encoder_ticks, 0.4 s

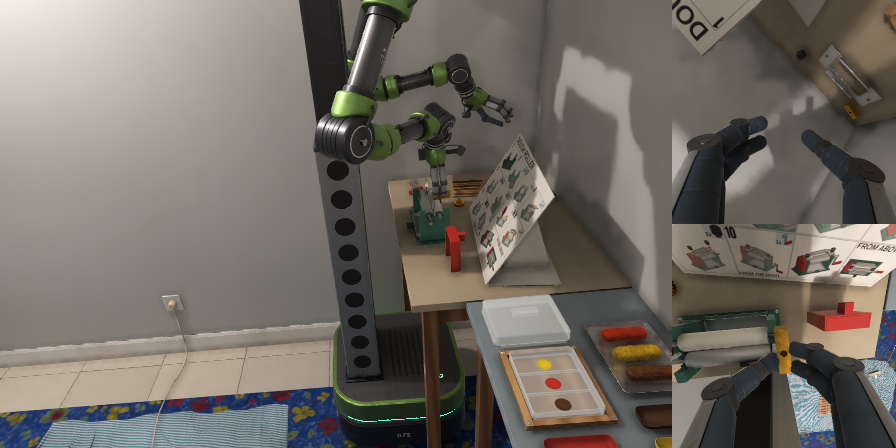R joints -46 -43 128 26 -61 126, 161 -89 978, 4 -11 -99, 3 -99 11, 9, tips 0 -13 145, 12 13 146, -12 13 147. L joints -7 -28 128 -20 -78 -38, 427 204 1065, 75 -24 -62, -27 74 -62, 37, tips 0 28 145, 12 -26 147, -12 -26 146. Torso joints 830. Base. Camera -43 -1403 1659, -7 86 -50, 99 1 -12
1525,1555,3507,2342,1353,3478,9,0,-13,145,12,13,146,-12,13,147,1971,1727,3507,1817,1160,1613,37,0,28,145,12,-26,147,-12,-26,146,830,0,0,2048

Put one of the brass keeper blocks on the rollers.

1474,1540,3483,2376,1433,3517,0,0,-1,141,12,2,142,-12,2,142,1972,1727,3507,1817,1161,1613,37,0,27,145,12,-26,146,-12,-26,146,830,0,0,2048
